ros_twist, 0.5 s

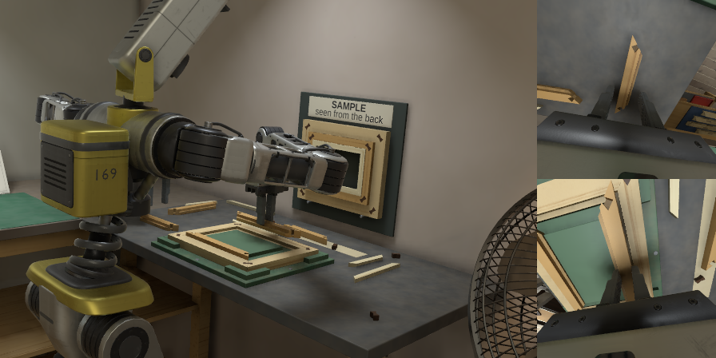R 440 2 944, 0 0 -100, 100 1 0, 20. L 340 343 932, 0 0 -100, -100 -4 0, 43. Base. Camera -638 -1091 1339, 69 70 -19, 72 -69 7

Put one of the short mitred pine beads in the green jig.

right_twist: {linear: {x: 0.004, y: 0.004, z: -0.012}, angular: {x: 0.01, y: 0.00, z: 0.00}}
right_gripper: {position: 0.000}
left_twist: {linear: {x: 0.001, y: -0.001, z: -0.014}, angular: {x: 0.00, y: 0.00, z: 0.00}}
left_gripper: {position: 0.043}
cmd_vel: {linear: {x: 0.000, y: 0.000}, angular: {z: 0.000}}
